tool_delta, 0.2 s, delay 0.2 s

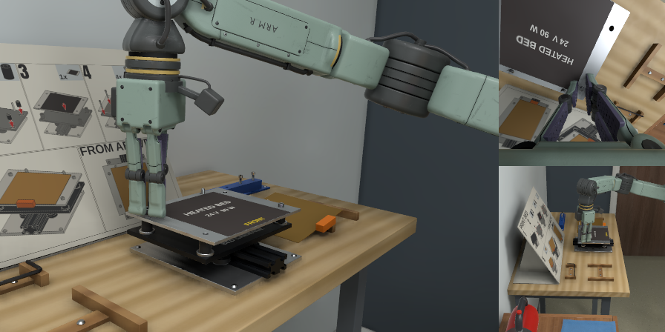R -113 175 585, -1 100 0, -25 0 -97, 13. Base. Camera 259, 1 21 98, 100 -5 0

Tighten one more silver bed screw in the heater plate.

R498503499500501563487 B500500500
